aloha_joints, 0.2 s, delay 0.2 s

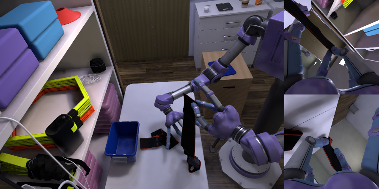R joints 27 16 60 115 -118 -55, 622 -182 99, 0 89 -47, 1 47 89, 32, tips 0 -26 179, 146 0 158, 0 26 179, -140 0 163. L joints 49 -6 78 116 -112 -107, 681 -58 545, 1 -100 -9, 100 1 0, 0, tips 0 10 182, 115 0 177, 1 -8 183, -116 0 177. Camera 1078 303 1140, -30 -66 -69, -83 54 -15
[0.851, -0.103, 1.360, 2.030, -1.949, -1.863, 0.00, 0.000, 0.010, 0.182, 0.115, 0.000, 0.177, 0.001, -0.008, 0.183, -0.116, 0.000, 0.177, 0.465, 0.271, 1.053, 2.015, -2.059, -0.964, 0.16, 0.000, -0.026, 0.179, 0.146, 0.000, 0.158, 0.000, 0.026, 0.179, -0.140, 0.000, 0.163]

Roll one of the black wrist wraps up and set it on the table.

[0.851, -0.103, 1.361, 2.030, -1.949, -1.863, 0.00, 0.000, -0.004, 0.174, 0.116, 0.000, 0.176, 0.000, 0.012, 0.172, -0.116, 0.000, 0.177, 0.493, 0.355, 1.189, 2.175, -2.140, -0.877, 0.16, 0.000, -0.026, 0.179, 0.146, 0.000, 0.157, 0.000, 0.027, 0.179, -0.146, 0.000, 0.157]
